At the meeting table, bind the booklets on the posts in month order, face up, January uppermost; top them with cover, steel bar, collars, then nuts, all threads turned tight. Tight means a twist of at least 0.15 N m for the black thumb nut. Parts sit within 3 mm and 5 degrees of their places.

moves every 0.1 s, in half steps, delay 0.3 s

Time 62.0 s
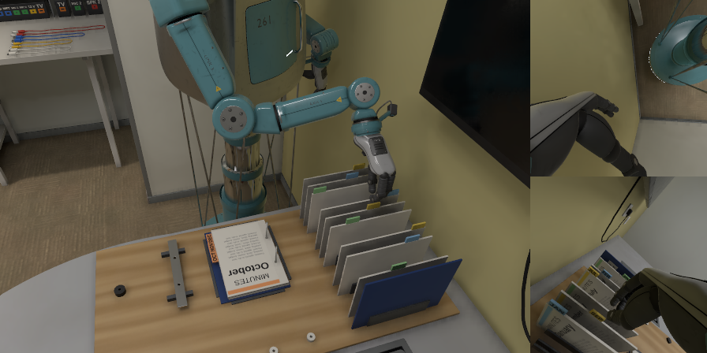C541 R568656419503600497524496403007t515536624i521558625m504558625e488621441 L541676581447559561435426515096t515512623i521394624m504394625e513611614

hold
hold
R500500500
hold
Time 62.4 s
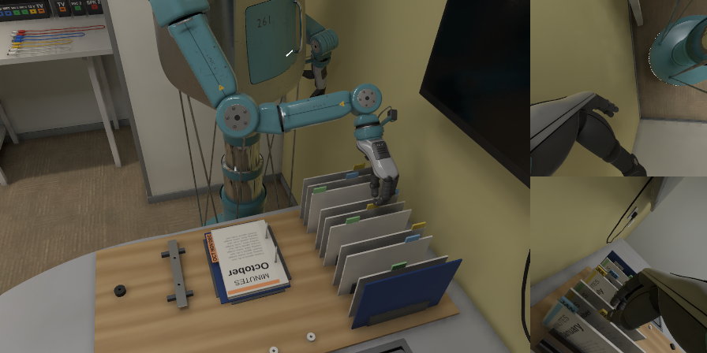C541 R570661421502600495528494404007t515536624i521558625m504558625e489621443 L540676581447559561435426515096t515512623i521394624m504394625e513611614

hold
R500512500
R500524500
R500528500
R500526500
R500526500
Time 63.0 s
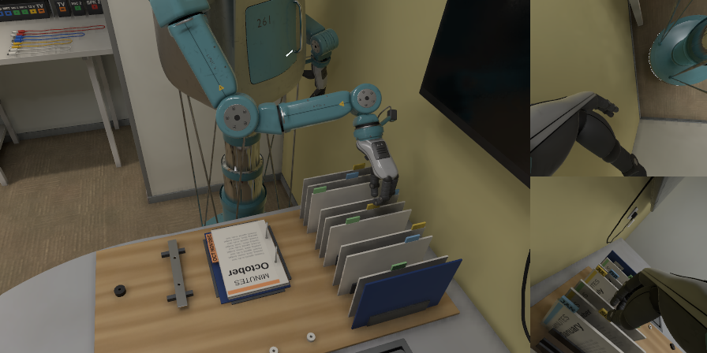C541 R570661421502600494528494404007t515536624i521558625m504558625e489621443 L540676581447559561435426515096t515512623i521394624m504394625e513611614

R500522500
R500512500
hold
hold
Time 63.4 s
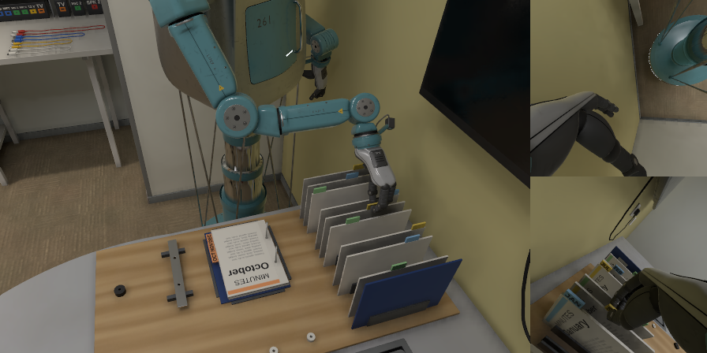C541 R570667421501600494528494404007t515536624i521558625m504558625e489622444 L540676581447559561435426515096t515512623i521394624m504394625e513611614

Rt500502500i500498500m500497500
Rt500505500i500496500m500495500
Rm500495500
Rt500504500i500496500m500495500
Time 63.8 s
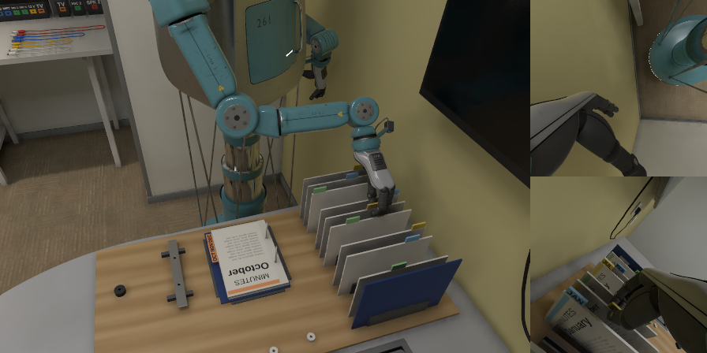C541 R570669421502600494528494404007t515536624i521558625m504558625e489622444 L540676581447559561435426515096t515512623i521394624m504394625e513611615

Rt500499500m500500499
Rt501506498i500497499m500497498
R500502500t501513495i499494497m500496497
Rt502517493i499492496m501494497
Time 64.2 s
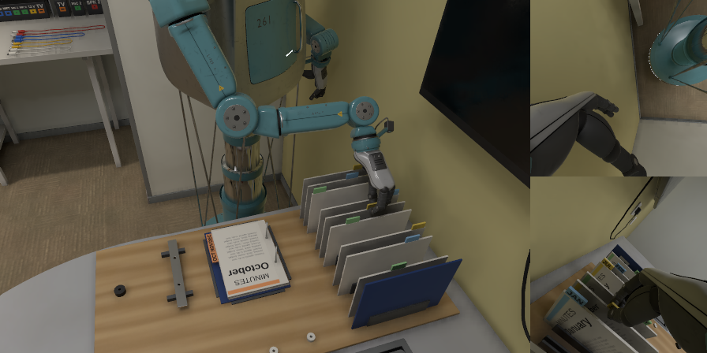C541 R570668421502600494528494404001t515538625i521555626m504554626e489622444 L540676581447559561435426515096t515512623i521394624m504394625e513611614

R500498500
R500488500t501515495
R500474500
R502462499507500502500
R500458497512500503500
